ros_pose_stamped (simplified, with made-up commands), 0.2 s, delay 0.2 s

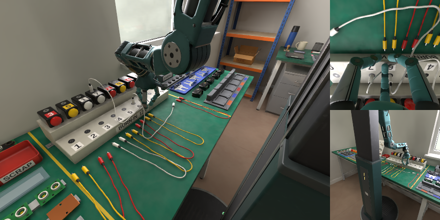R 398 -117 63, 5 0 -100, 48 88 3, 19, tips 0 -18 152, 15 9 152, -15 9 152. Base. Camera -12 304 442, 48 -66 -58, -80 -60 2
pose: {position: {x: 0.3975, y: -0.1173, z: 0.0630}, orientation: {x: 0.246, y: 0.969, z: 0.008, w: 0.025}}
gripper: {position: 0.0185}
thumb: {thumb_x: 0.0000, thumb_y: -0.0177, thumb_z: 0.1523}
index: {index_x: 0.0149, index_y: 0.0086, index_z: 0.1523}
middle: {middle_x: -0.0154, middle_y: 0.0089, middle_z: 0.1522}
base: {forward: 0.0000, left: 0.0000, turn_left: 0.000}

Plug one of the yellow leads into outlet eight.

pose: {position: {x: 0.3944, y: -0.1176, z: 0.0629}, orientation: {x: 0.244, y: 0.969, z: 0.012, w: 0.037}}
gripper: {position: 0.0184}
thumb: {thumb_x: 0.0000, thumb_y: -0.0180, thumb_z: 0.1523}
index: {index_x: 0.0146, index_y: 0.0087, index_z: 0.1524}
middle: {middle_x: -0.0159, middle_y: 0.0087, middle_z: 0.1523}
base: {forward: 0.0001, left: 0.0000, turn_left: 0.000}
